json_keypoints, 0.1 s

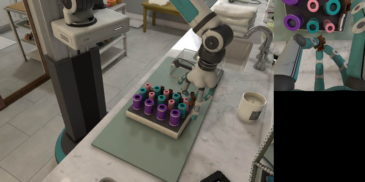R 671 76 149, -13 0 -99, 58 81 -7, 15, tips 0 -15 146, 89 -29 145, 10 13 145, -9 12 145, -89 -29 145. Base. Camera 970 -501 672, -57 54 -62, 69 73 0
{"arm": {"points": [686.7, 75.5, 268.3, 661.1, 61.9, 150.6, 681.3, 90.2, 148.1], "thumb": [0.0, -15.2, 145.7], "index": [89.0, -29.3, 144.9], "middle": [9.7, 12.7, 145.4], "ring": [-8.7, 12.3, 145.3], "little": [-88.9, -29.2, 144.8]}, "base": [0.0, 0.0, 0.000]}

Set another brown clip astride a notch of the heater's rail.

{"arm": {"points": [680.6, 80.9, 269.2, 659.3, 72.2, 151.0, 673.5, 86.5, 149.1], "thumb": [0.0, -8.3, 142.3], "index": [89.1, -29.4, 144.8], "middle": [7.4, 8.1, 143.1], "ring": [-6.6, 8.2, 143.2], "little": [-89.0, -29.2, 144.7]}}
